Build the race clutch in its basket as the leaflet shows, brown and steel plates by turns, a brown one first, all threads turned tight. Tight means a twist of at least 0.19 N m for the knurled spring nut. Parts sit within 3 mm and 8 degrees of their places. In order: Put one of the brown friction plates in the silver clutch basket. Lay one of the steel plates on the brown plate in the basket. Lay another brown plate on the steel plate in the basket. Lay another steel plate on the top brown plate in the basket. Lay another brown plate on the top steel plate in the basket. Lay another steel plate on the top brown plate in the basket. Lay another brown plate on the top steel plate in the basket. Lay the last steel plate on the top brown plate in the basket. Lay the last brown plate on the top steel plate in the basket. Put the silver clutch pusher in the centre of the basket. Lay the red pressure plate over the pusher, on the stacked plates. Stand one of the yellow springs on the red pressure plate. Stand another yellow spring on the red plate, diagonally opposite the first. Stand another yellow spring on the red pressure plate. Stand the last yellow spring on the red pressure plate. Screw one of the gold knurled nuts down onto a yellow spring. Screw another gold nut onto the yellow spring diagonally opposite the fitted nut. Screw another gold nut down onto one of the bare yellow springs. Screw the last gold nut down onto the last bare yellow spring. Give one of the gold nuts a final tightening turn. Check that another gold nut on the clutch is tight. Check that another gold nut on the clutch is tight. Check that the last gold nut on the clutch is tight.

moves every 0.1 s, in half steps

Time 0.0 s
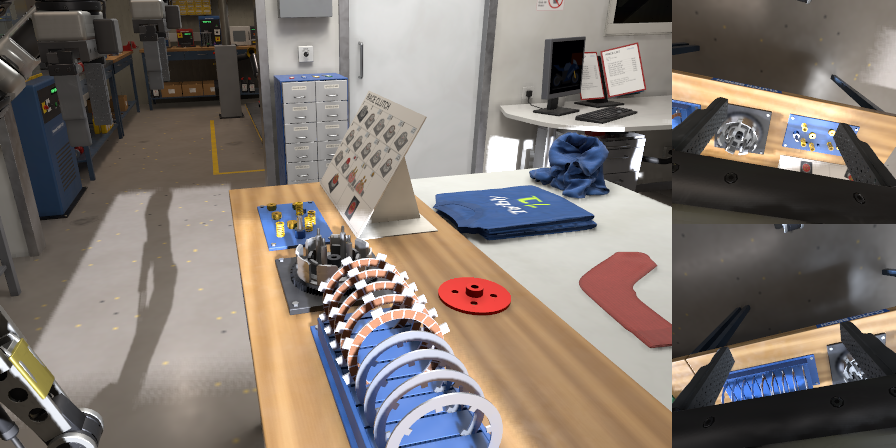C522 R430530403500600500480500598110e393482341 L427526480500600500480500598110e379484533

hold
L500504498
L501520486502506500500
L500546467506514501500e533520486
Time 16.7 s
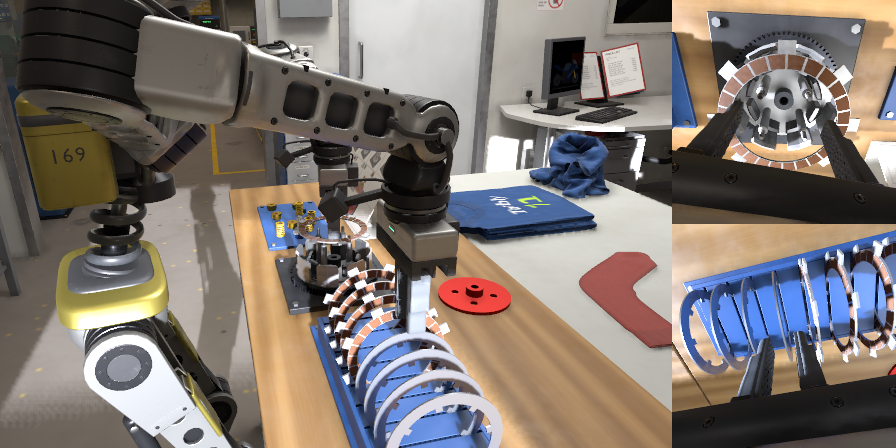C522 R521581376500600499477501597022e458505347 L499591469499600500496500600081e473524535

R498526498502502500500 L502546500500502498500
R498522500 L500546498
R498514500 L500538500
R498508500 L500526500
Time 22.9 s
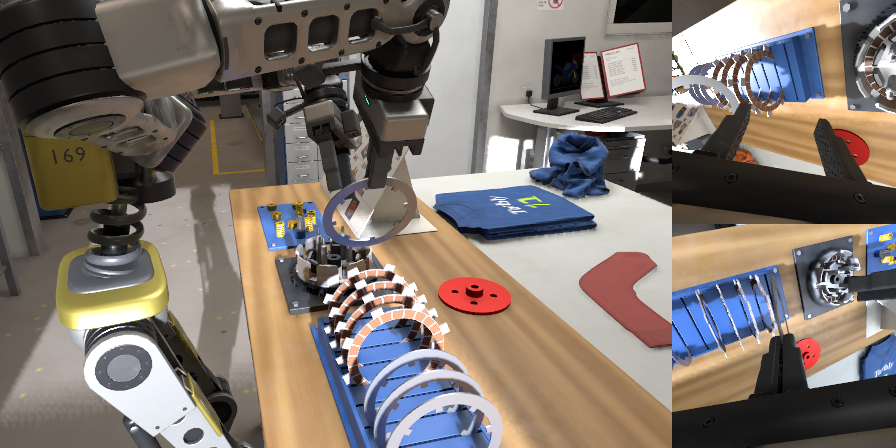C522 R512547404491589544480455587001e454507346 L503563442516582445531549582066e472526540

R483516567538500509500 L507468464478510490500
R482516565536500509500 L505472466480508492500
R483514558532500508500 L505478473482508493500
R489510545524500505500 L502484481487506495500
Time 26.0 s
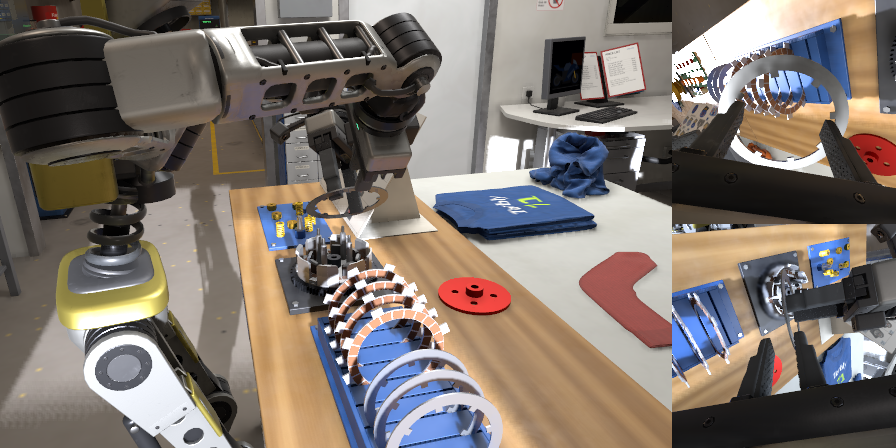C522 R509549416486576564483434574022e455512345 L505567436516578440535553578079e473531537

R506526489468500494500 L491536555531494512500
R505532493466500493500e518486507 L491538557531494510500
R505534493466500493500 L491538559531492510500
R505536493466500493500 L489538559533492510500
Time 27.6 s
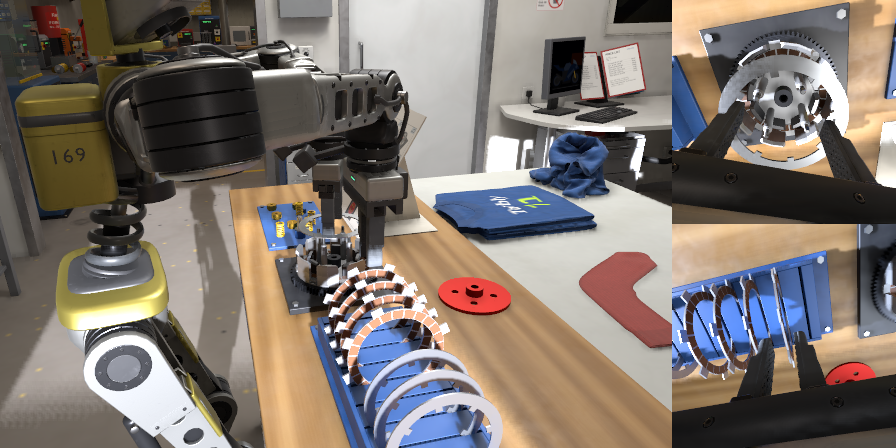C522 R512577411500600500477500597022e476517349 L499588469500600500516500599079e473524536

hold
R500506500 L500510500
R500512502 L500520500
R502520502 L500534498502500502500
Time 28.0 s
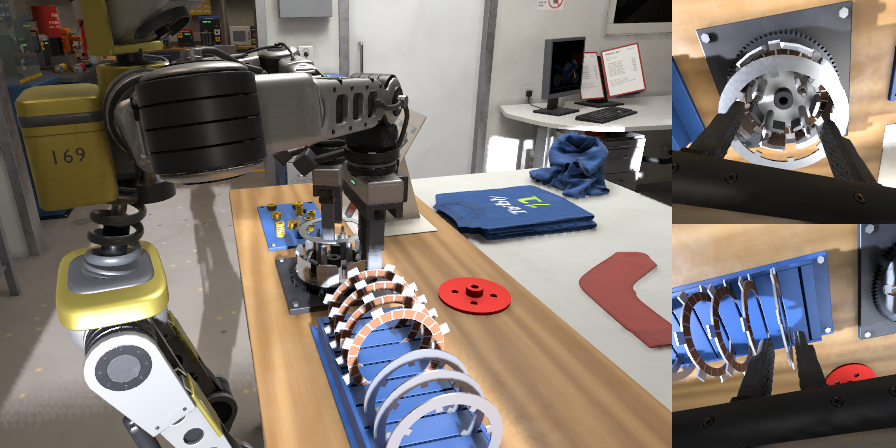C522 R512579412500600500477500597022e476517349 L499592469500600500516500599079e473525536

R502526502 L500544498
R500524500 L500546500
R500516500 L500538500
L500524500500502500500
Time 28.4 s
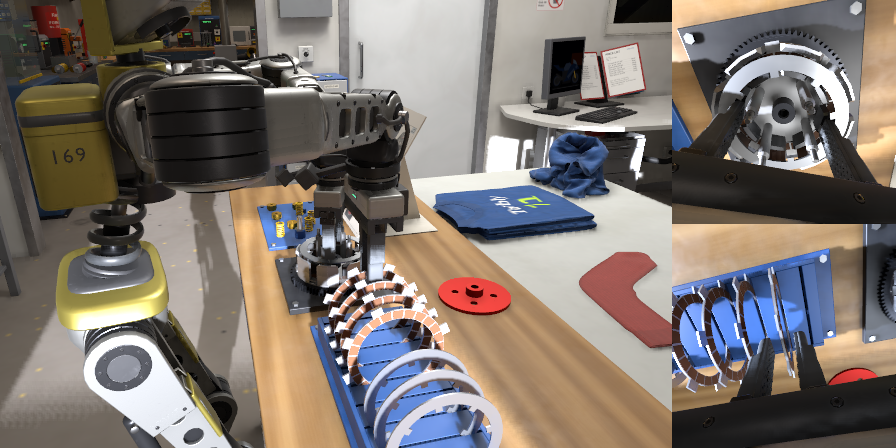C522 R513583412500600500477500597022e477519349 L499601469499600501516499599079e474530535

L500514500
L500506500
hold
R500500500500500500478 L500500500500500500495
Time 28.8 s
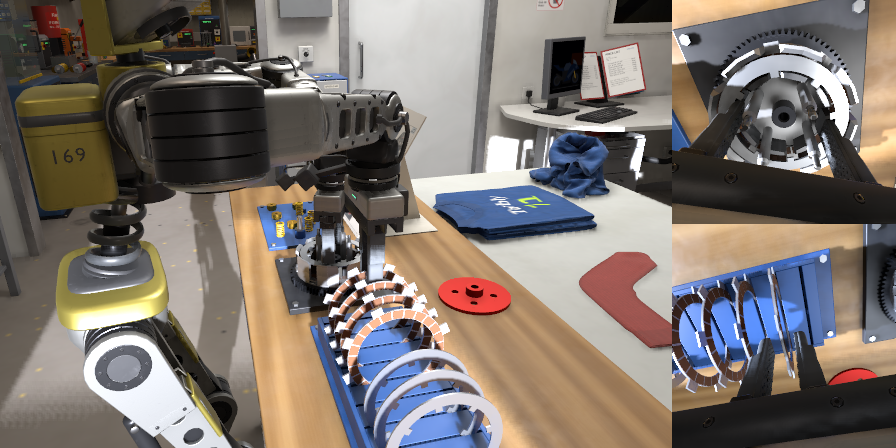C522 R513583412500600500477500597022e477519349 L499602469499600501517499599079e474531534

hold
hold
hold
R500498500 L500496500
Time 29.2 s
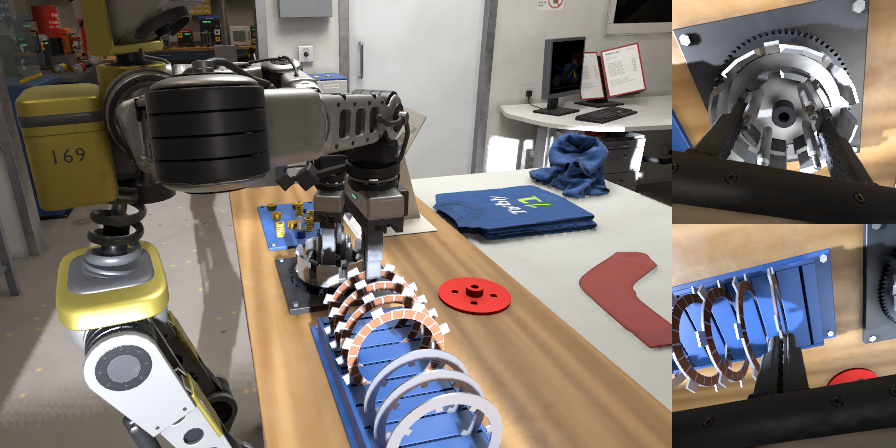C522 R513583412500600500477500597002e477519349 L499602469499600501517499599074e474531534

R500486500 L500484500
R500470500 L500468500
R500448502502500502500 L500446498
R498430502504500501500 L501428494496500499500
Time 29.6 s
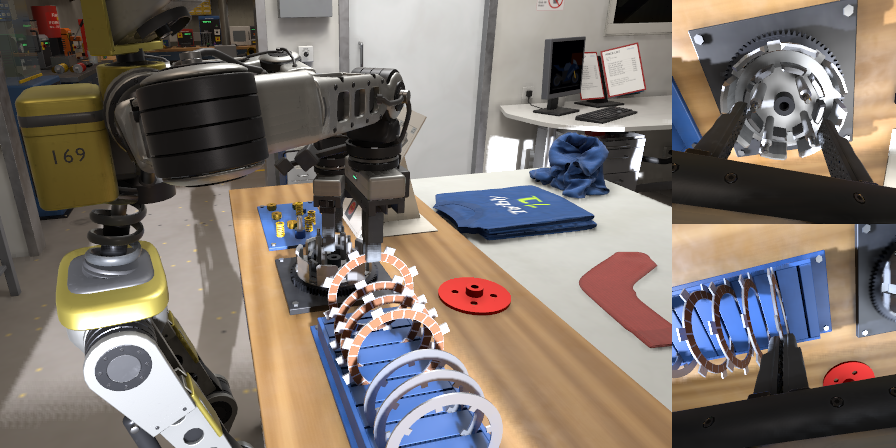C522 R513575412499600501477499597002e476518349 L499593469499600500517500599074e473527535

R497426507513500504500 L504424481489502496500
R494430511519500504500 L506432470480504494500
R493440514526502507500 L508444458474506491500e495484513
R491450516530500508500 L508452449469508490492
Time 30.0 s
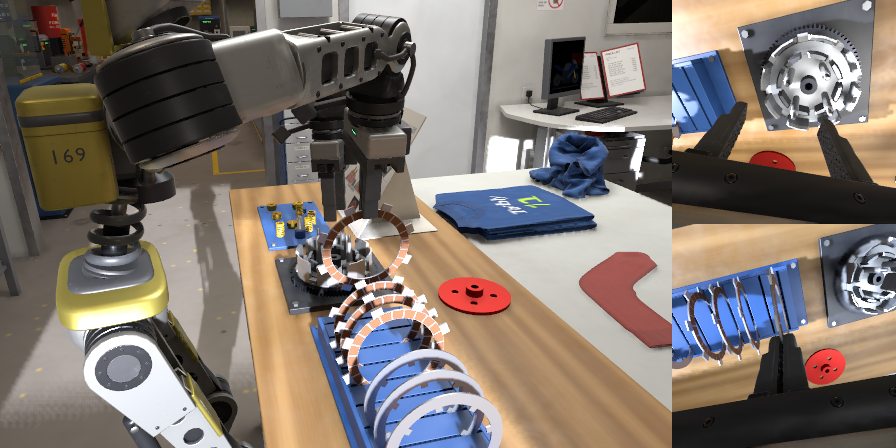C522 R511560414496598517478482596002e471513348 L500579461505599484521514597074e472522537

R493462516534500507500 L507456445467508490500
R493472514534500507500 L509458445467508488500
R494480511535500509500 L510456447465508489500
R496484509535500509500 L510456447465508489500
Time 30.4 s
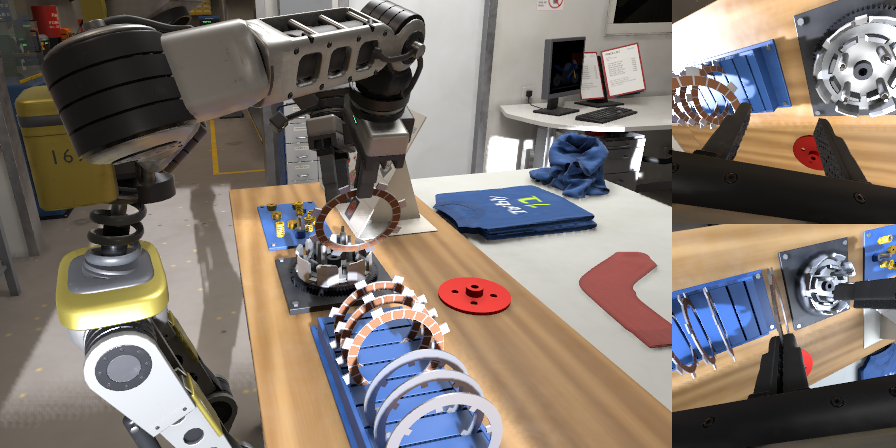C522 R510554417489590542480456588002e463512346 L502569450511591459529536589066e472524539

R494488511532500508500 L509456445467508488500
R494488511532502508500 L509456445467508488500
R496490511532502506500 L508458449467508490500
R498492509528500507500 L507464456472506491500
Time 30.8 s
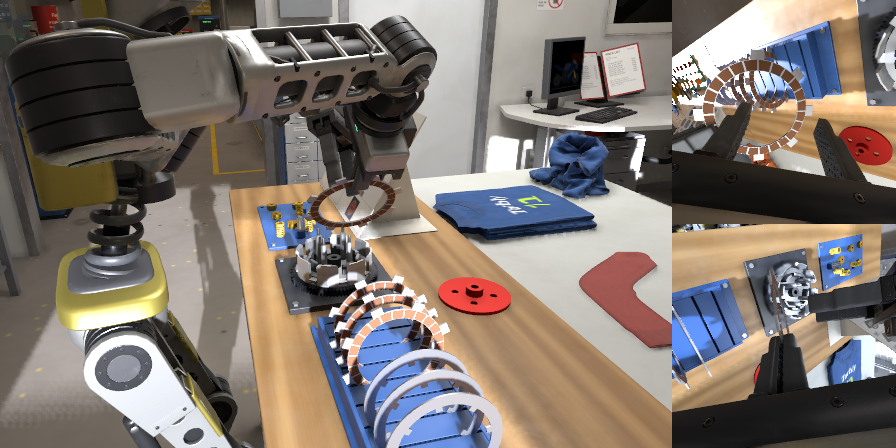C522 R509552420486577563483436575002e457512345 L504560438515577438537553576066e472528539

R497494507519500504500 L505472466478504492500
R497496505513500504500 L504482477485504495500
L502492489
L501498496
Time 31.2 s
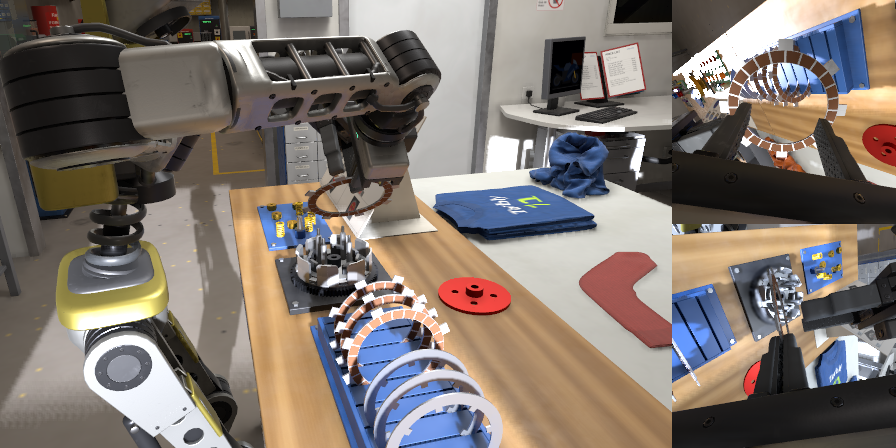C522 R508551420484571569484429569002e456513345 L505556434515571431541559570066e473531539

hold
hold
L501506496
L502512489
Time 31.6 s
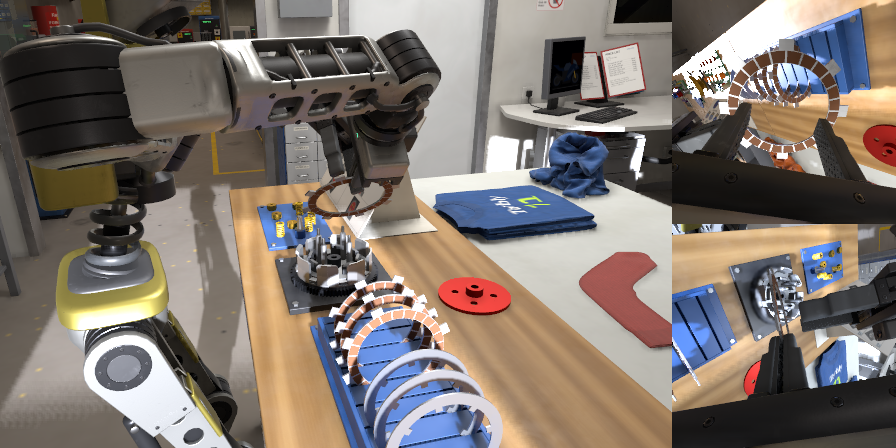C522 R508551420484571569484430569002e456513345 L505557433515571431541559570066e473531538

R500500500502500500500 L503518483
L504522481498500498500
L504520481
L504514487
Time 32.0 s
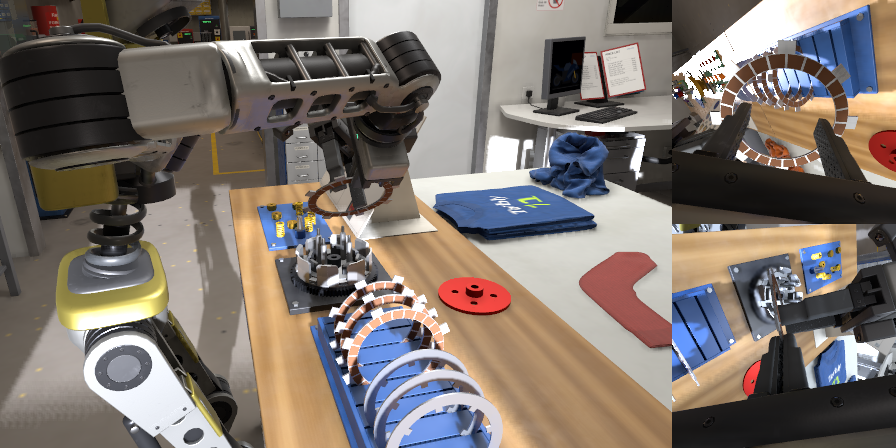C522 R508551420484570569484429569002e456513344 L506561429516570430541559569066e474533535

L503508493
L500502498500498500517
hold
L500498500500500500500
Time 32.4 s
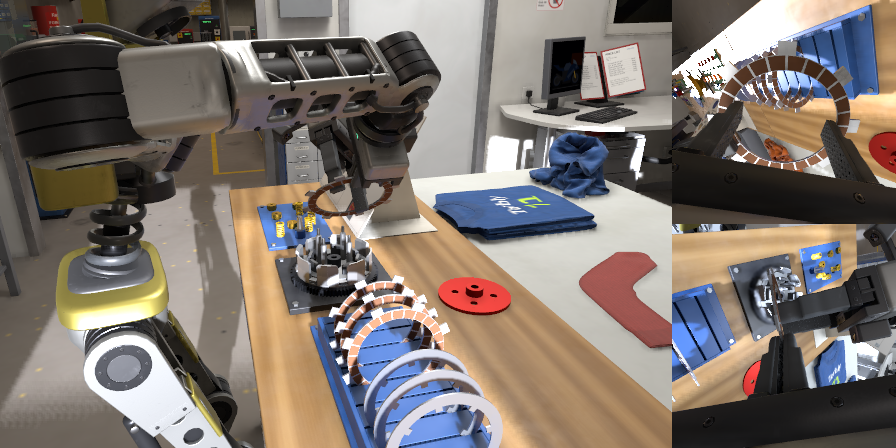C522 R508551420484570569484429569002e456513344 L506562429516570431541559570081e474534534

hold
R500500500500500500520
L500500500
hold
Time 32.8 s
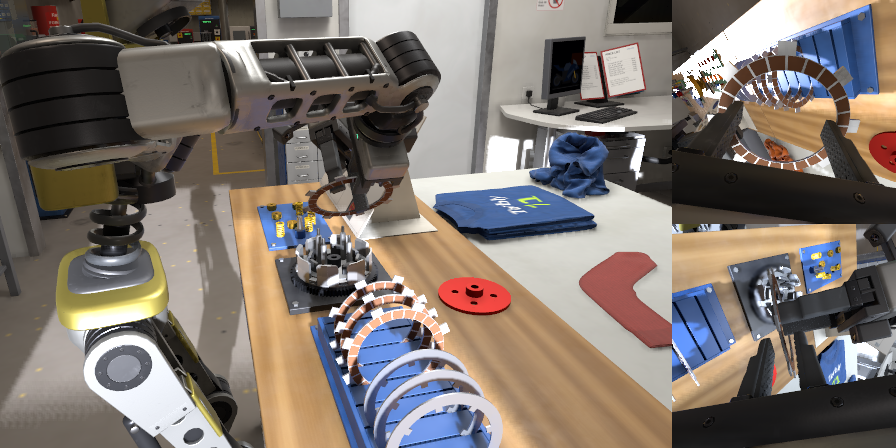C522 R508551420484570569484429569022e455513345 L506562429516570431541559569081e474534534

hold
L500500502
R502494491498500500500 L500506508504498501500
R504488479496500501500 L497512517509496504500
R510490459491500498500 L494520532518492507500
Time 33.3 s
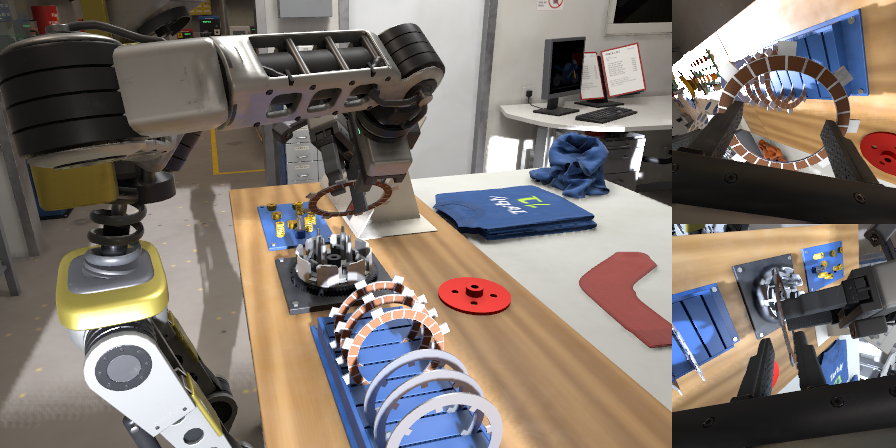C522 R509550417484572568484431570022e455513345 L506564431516574435538557573081e474533535

R515500444483500495500 L491530547525488511500
R520516435474500493500 L491536555527486513500
R520530429470498494500 L491538557529484513500
R522536426466498493500 L491538557529484514500
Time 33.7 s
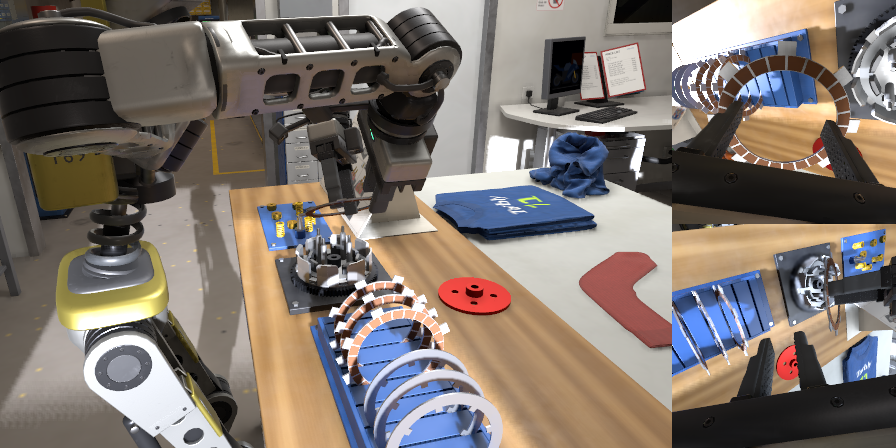C522 R513554402487584552481446582022e454510345 L504571443515587453524543587081e473528537

R522538424465500491500 L491538557529484514500
R520538427465500491500 L491538559531484514500
R520538427466500493500 L489538559531486512500
R522538426466500493500 L489536557529486513500
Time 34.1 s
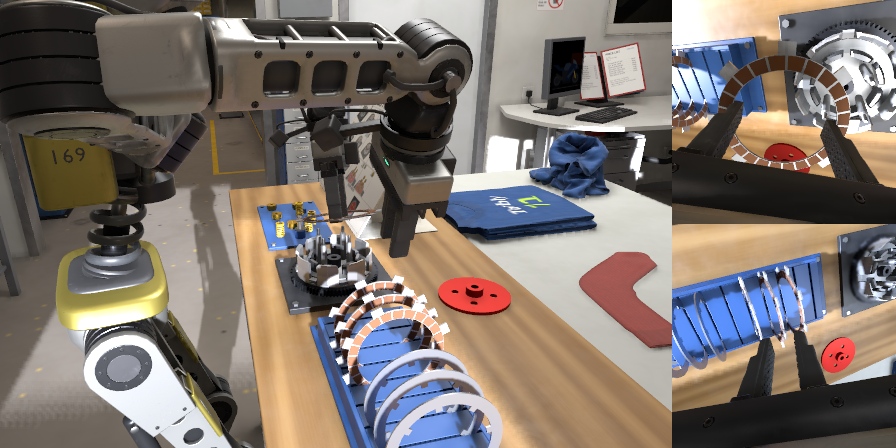C522 R518562386493595529478470593022e454508346 L502580456510596476510523597081e473525537

R522538426466500493500 L489536557529484514500
R520538429466500493500 L491536555529486513500
R519542433470500492500 L491532549527488511500
R514546450476500493500 L493524536520490508500
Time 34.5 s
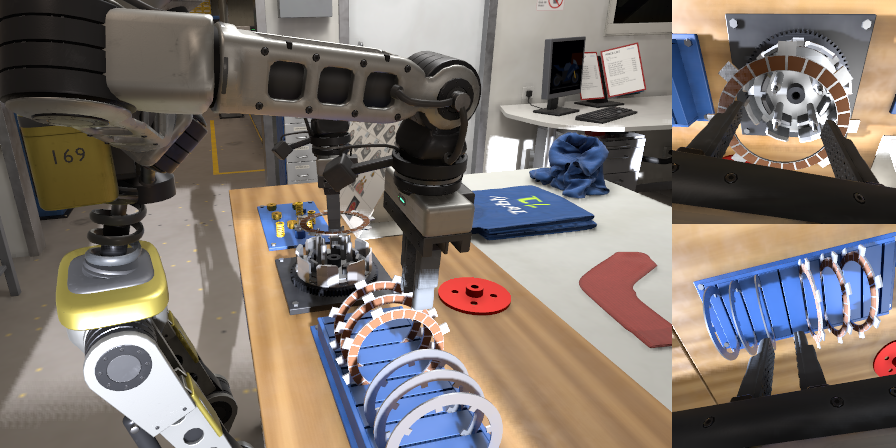C522 R522571371499600506477494597022e455506347 L500587467502600496498504600081e473524536

R510548467485500495500 L495514524511494506500
R505542485491500498500 L498506511505498503500
R501530496 L501502504502498502500
R498516500
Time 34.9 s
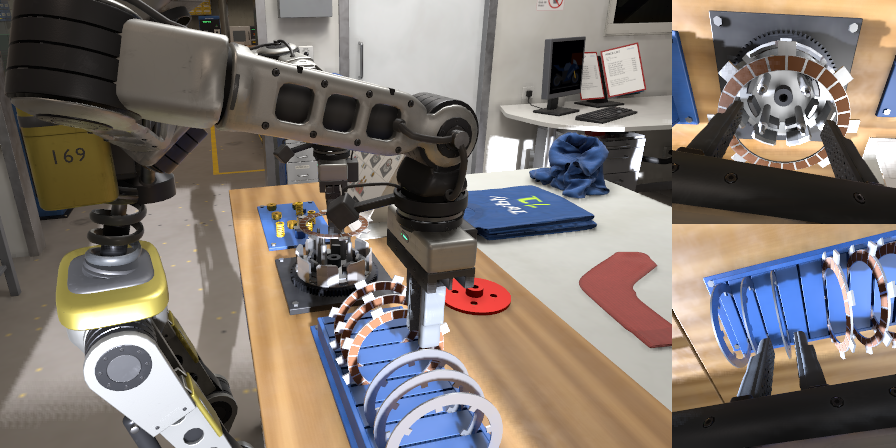C522 R523579368500600500477500597022e456506347 L499589469500600500496500600081e473524536

hold
hold
hold
R502504500 L500510500
R502510500 L500522498
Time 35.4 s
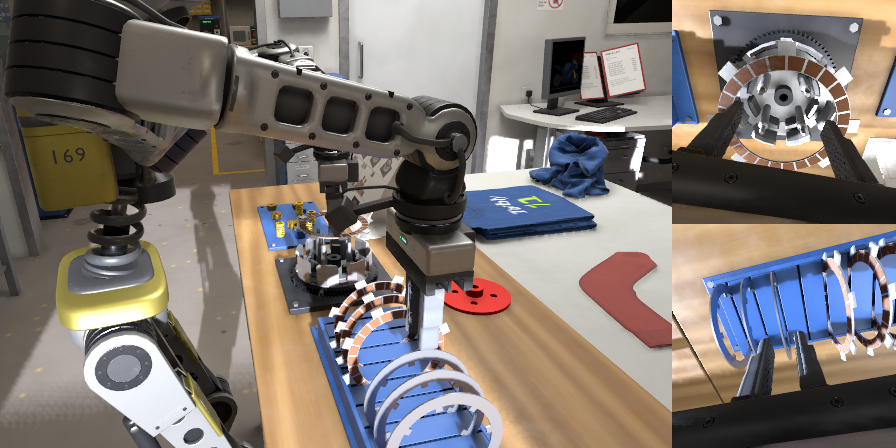C522 R523579368500600500477500597022e456506347 L499589470500600500496500600081e473524536

R500520498 L498536498500502500500
R498524498 L498544500
R498520500 L500544500498500498500
R500514500 L500538498498500498500
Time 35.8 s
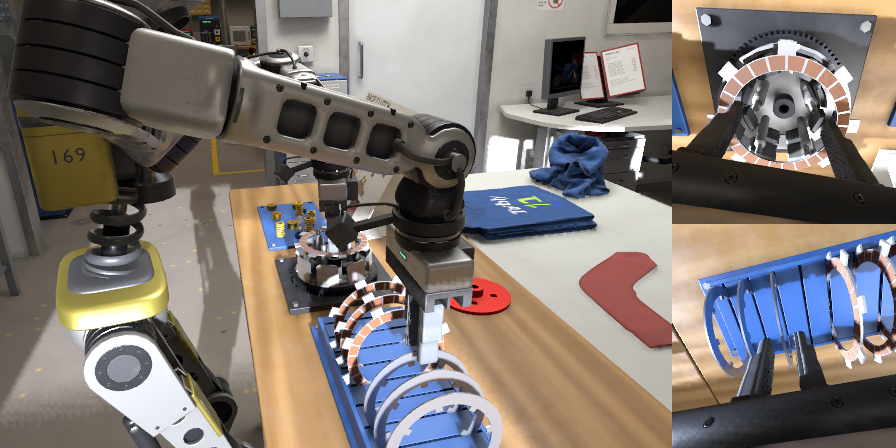C522 R523584368500600500477500597022e457507347 L499598469500600500497500600081e473529535

R500508498 L500526500
L500514500
R500500500 L500506500
L500502500
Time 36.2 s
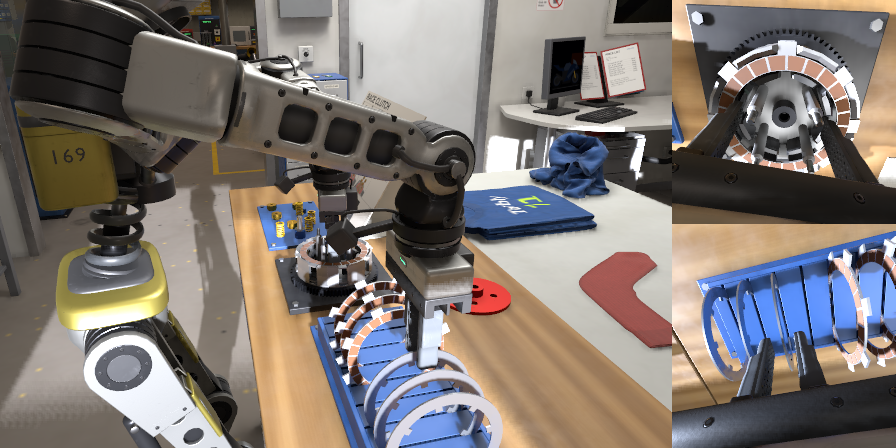C522 R523585368500600500477500597022e458507347 L499602469501600499497501600081e473531535

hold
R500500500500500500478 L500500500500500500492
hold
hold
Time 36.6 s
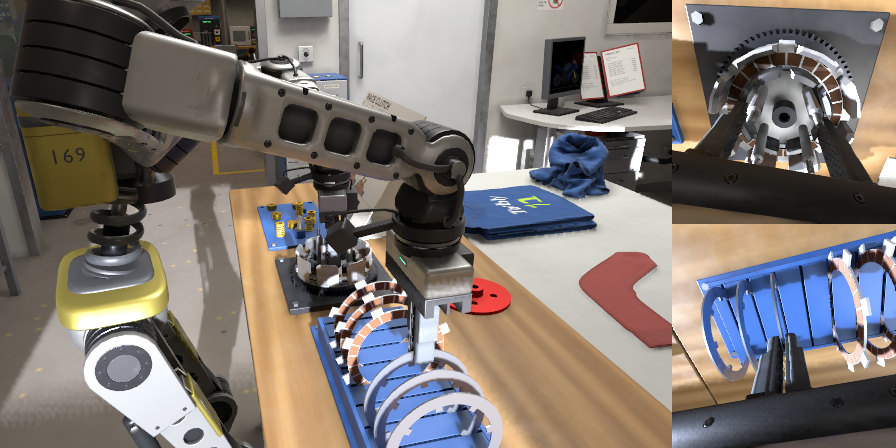C522 R523585368500600500477500597001e458507347 L499602469501600499497501600073e473531535

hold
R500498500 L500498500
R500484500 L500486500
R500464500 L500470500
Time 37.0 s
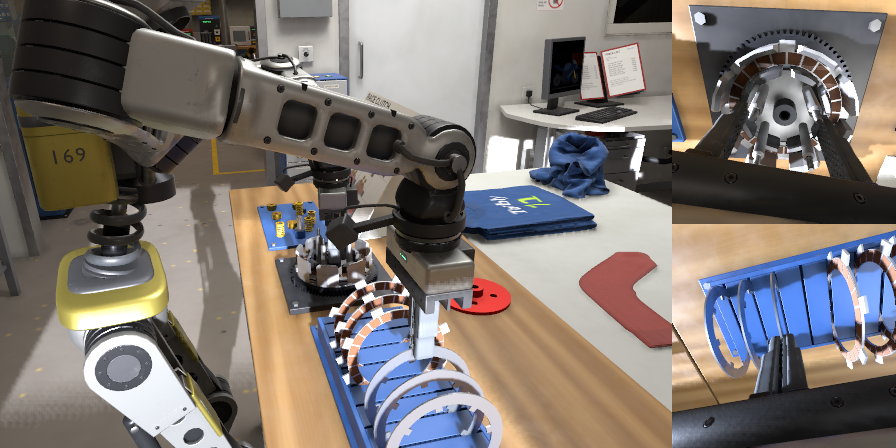C522 R523583368500600500477500597001e457507347 L499600469501600499497501600073e473530535

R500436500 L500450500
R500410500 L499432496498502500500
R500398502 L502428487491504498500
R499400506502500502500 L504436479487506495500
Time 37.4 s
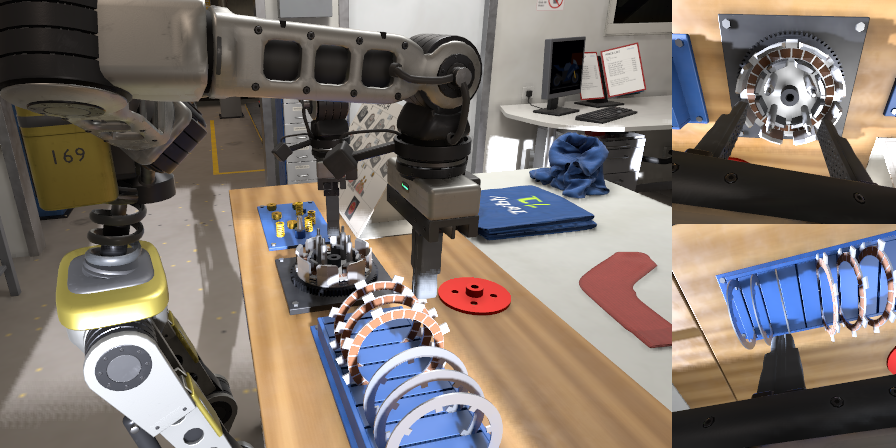C522 R523563368500600500477500597000e454504347 L499586467502600495499505600073e473524537

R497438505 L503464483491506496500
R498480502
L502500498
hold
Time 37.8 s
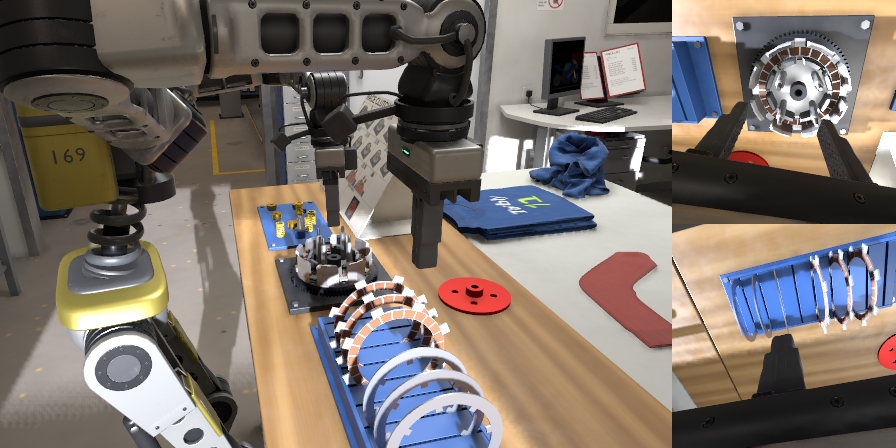C522 R522558368500600501477499597000e453503348 L500583466504600492501508600073e472522537

hold
R500512500500500500522 L500500500
R500526498
R500548498
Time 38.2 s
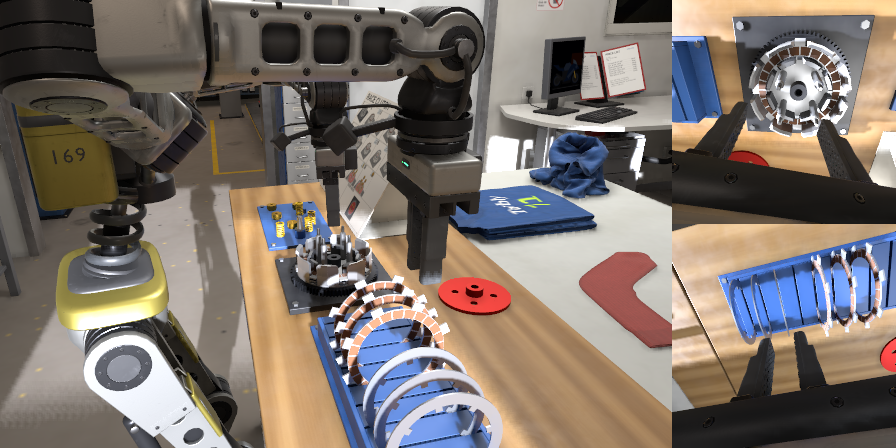C522 R522562368500600501477499597022e454503347 L500583466504600492501508600073e472522537

R501564496498500498500
R501570496
R500566498
R498550500
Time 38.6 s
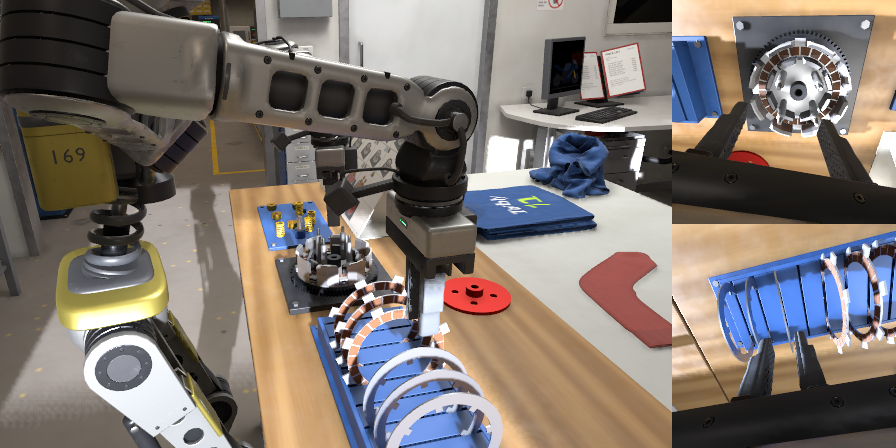C522 R522576368500600500477500597022e455505347 L500583466504600492501508600073e472522537

R500530500
R500512500
R500504498
R500500498
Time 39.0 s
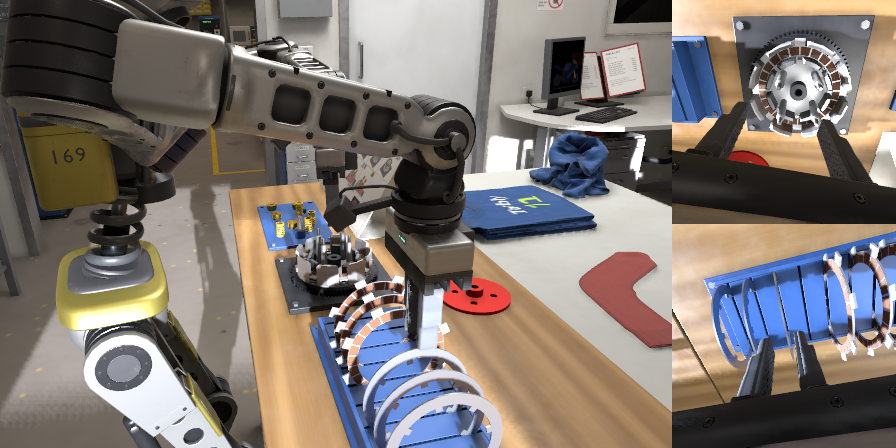C522 R522579368500600500477500597022e456506347 L500583466504600492501508600073e472522537

hold
hold
hold
R500506500 L500500500500500500493
R500514502
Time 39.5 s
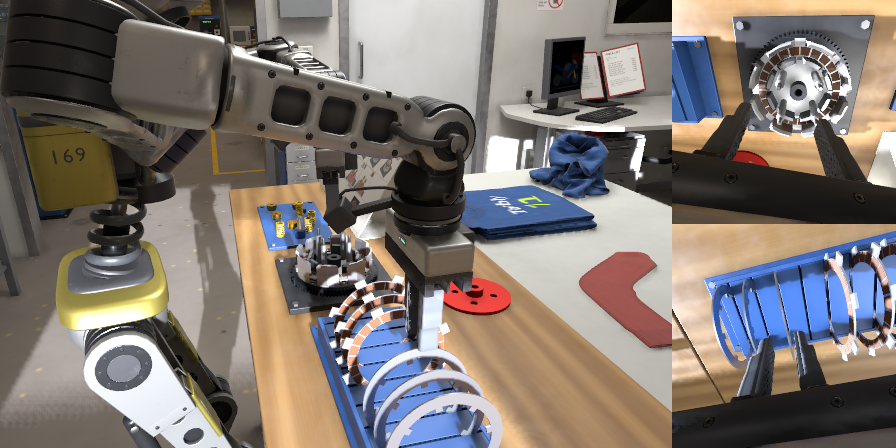C522 R522580368500600500477500597022e456506347 L500583466504600492501508600066e472522537

R498524502
R498528502
R498524502
R498518500
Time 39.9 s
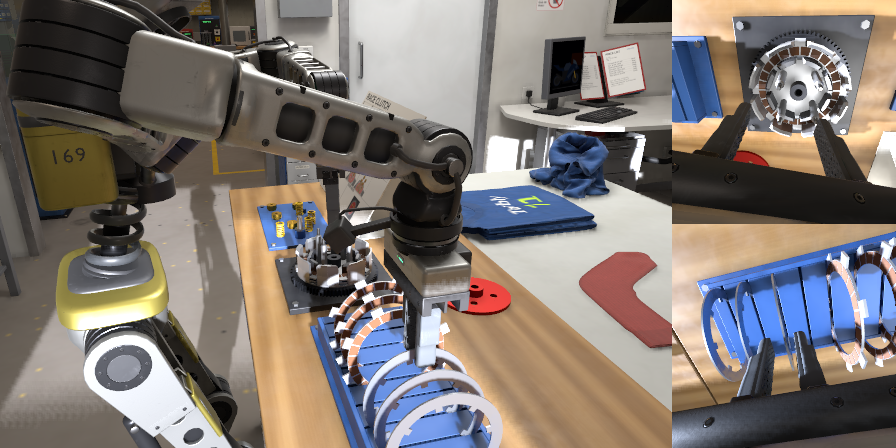C522 R522585368500600500477500597022e457507347 L500583466504600492501508600066e472522537

R500510500
hold
hold
R500500500500500500478
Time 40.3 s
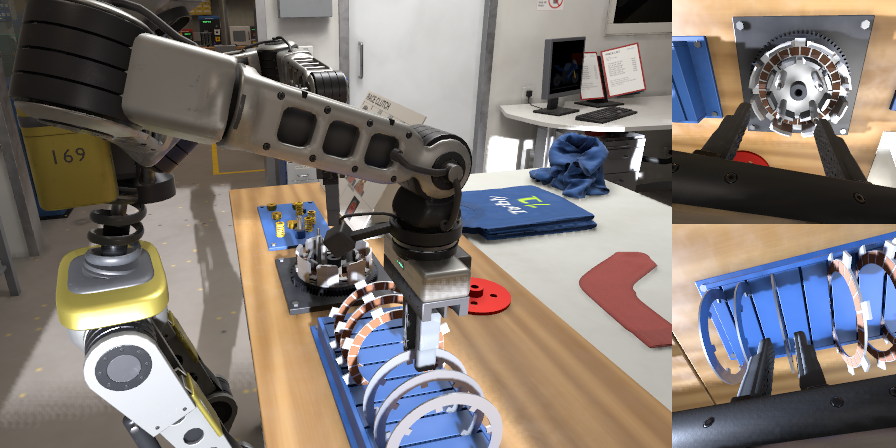C522 R522586368500600500477500597020e457507347 L500583466504600492501508600066e472522537

hold
hold
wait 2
L500498498498500498500
R498498502 L501494494496502499500
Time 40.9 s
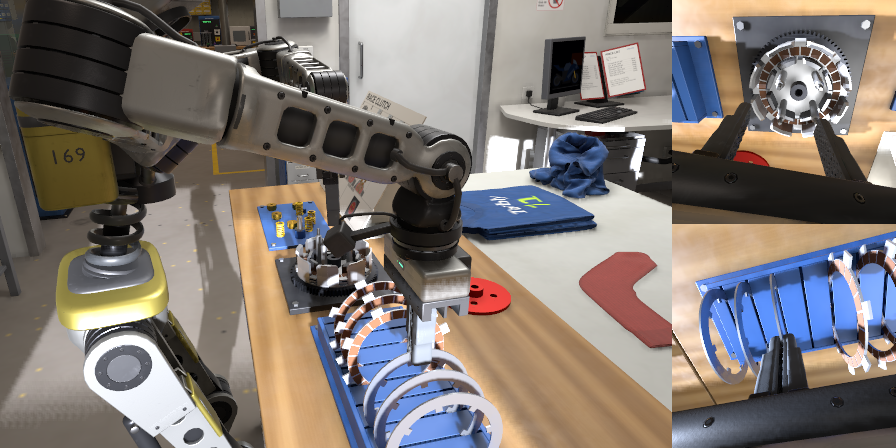C522 R522586368500600500477500597001e457507347 L500583465504600492501508600066e472522537

R498492502 L502490489493504497500
R500484500 L503486483491506496500
R500472500 L504482479489506494500
R500458502 L503478475484508493500
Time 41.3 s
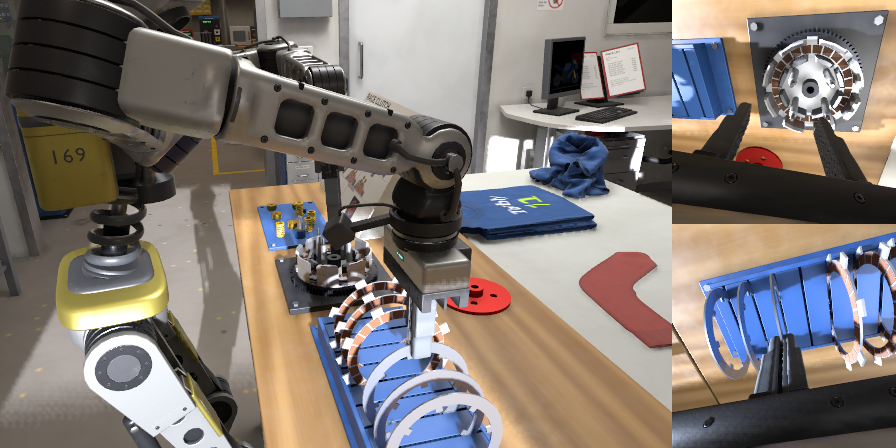C522 R522583368500600500477500597001e456506347 L500580462506599485505514599066e472522538

R500440502 L504476471482508493500
R500422502 L504474471482508491500
R500408502 L504474469482510491500
R499400504502500502500 L506474468482510491500
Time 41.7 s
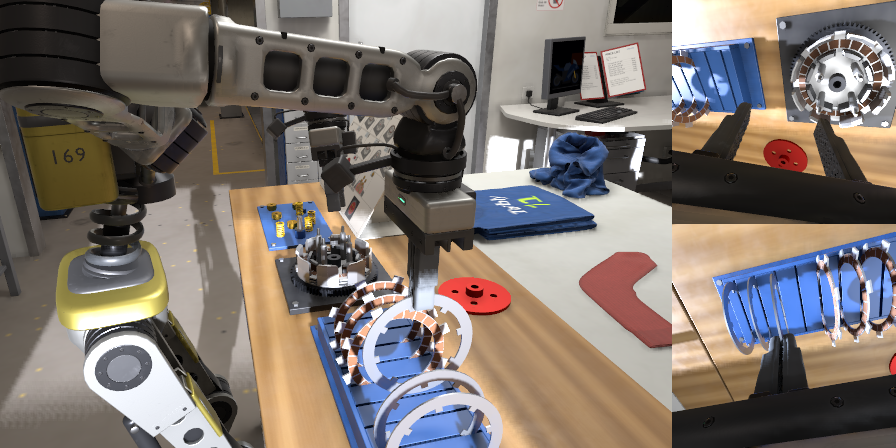C522 R522566368500600500477500597001e453504347 L501574455511595471513527595066e472523539

R494404520507500503500 L506476470482510491500
R487416539513500504500 L504476471482510491500
R483436556519500504500 L504474471482508493500
R479458569526500507500 L506474468482508493500
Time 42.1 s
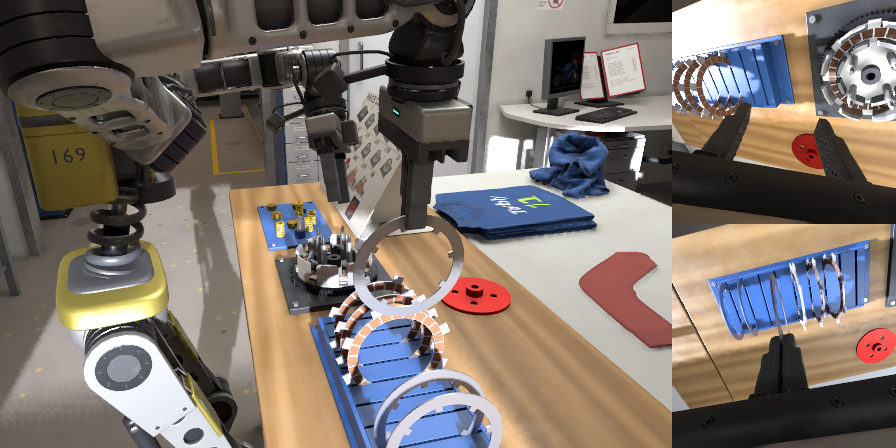C522 R520548376498600509477491597001e453503348 L502569449514590458522539590066e472525540

R479482578532500508500 L506474468482510491500
R480500582536500509500 L504474469480510492500
R478510584536500509500 L504474471480508492500
R478512584536500509500 L506476470482508491500
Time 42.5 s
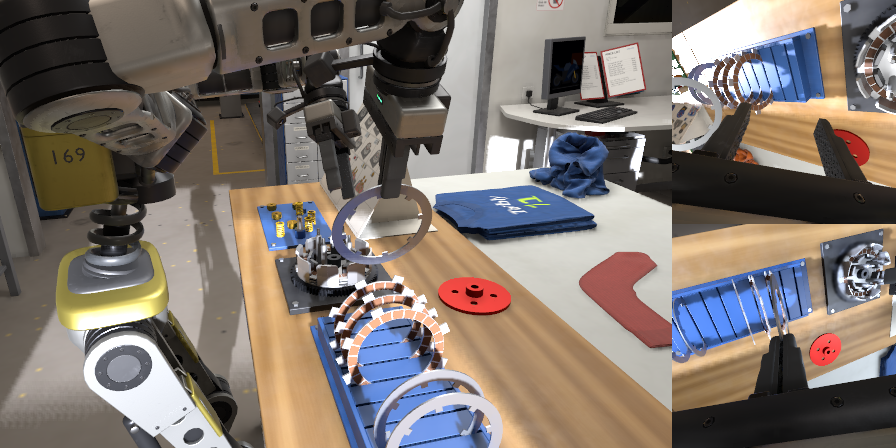C522 R515547394492594534479465591001e454507346 L503563442516582445530549582066e472528540

R478514582538500509500 L504476471482510493500
R478516582538500509500 L505478473484510493500
R478516582536500509500 L504480477486506493500
R480514575532500508500 L502484481489504494500
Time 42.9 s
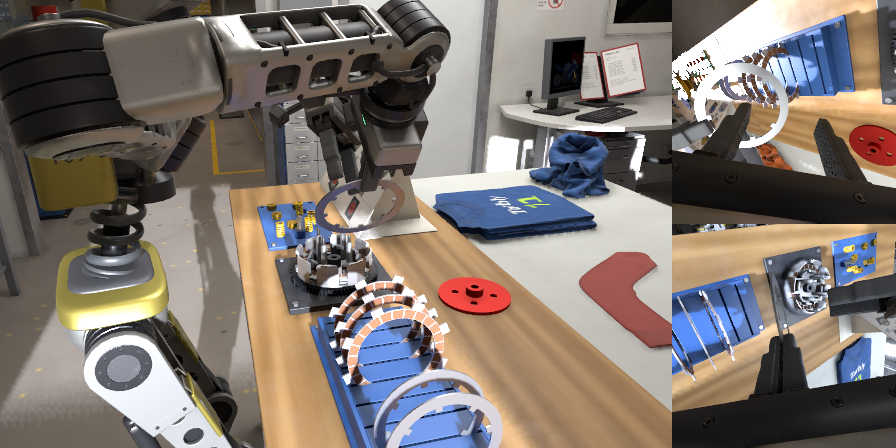C522 R510550412486580559482440578001e455511345 L505558436516574435538556573066e472531539

R485510556524500505500 L501490485491504498500
R491506535515500503500 L502494491496504499500
R497504517509500502500 L501496496
hold
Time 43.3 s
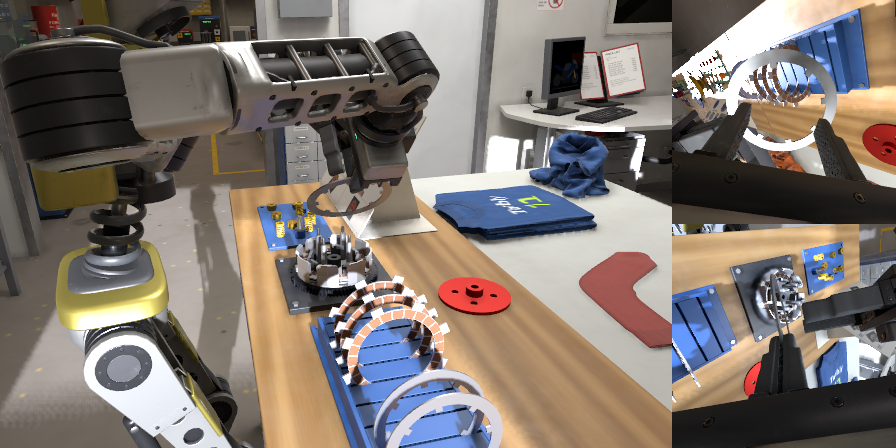C522 R508552421483571568484430569001e456513344 L505556434516571431541559570066e473532538

R500500500
hold
hold
L501506496
L502510489500498500500
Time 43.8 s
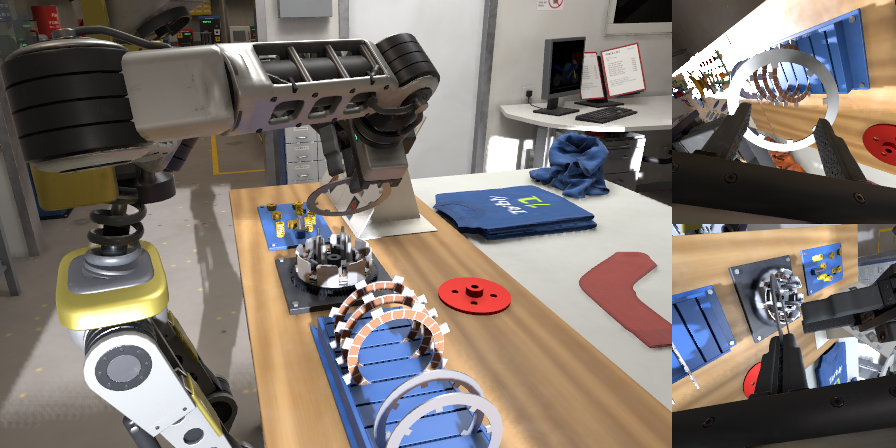C522 R508552421483571569484429569001e456513344 L505557434516571431541559570066e473532538

L503518483
L502522479
L502520481
L504512487500498500500
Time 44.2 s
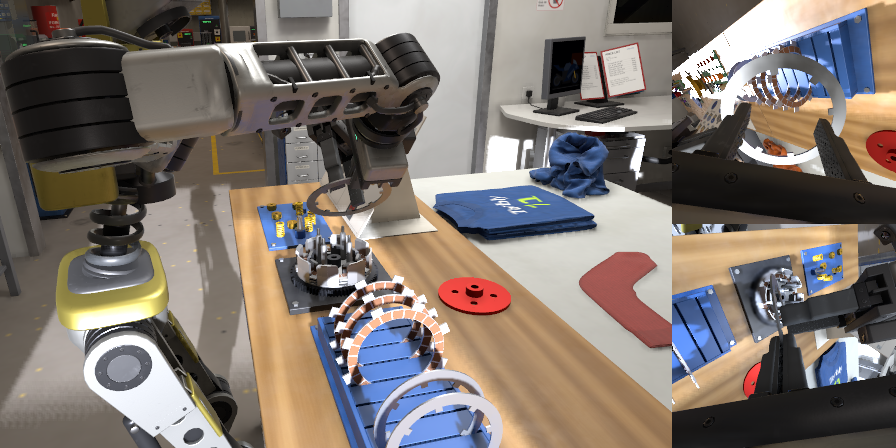C522 R508552421483571569484429569001e456513344 L505561430516571431540559570066e474533535

L501506494
L500502498500500500515
hold
hold
